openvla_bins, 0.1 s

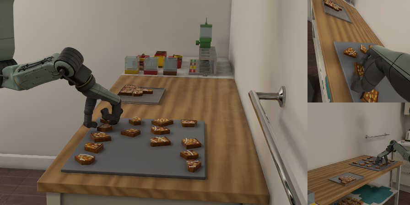R -165 80 1565, -2 96 26, 83 -14 54, 25, tips 23 25 129, 22 86 131, 8 52 85, -14 48 75. Base. Camera 513, 1 -96 -26

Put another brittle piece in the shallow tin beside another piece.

128 122 129 128 128 128 22 128 128 128 128 128 128 128 128 128 128 128 127 128 128 128
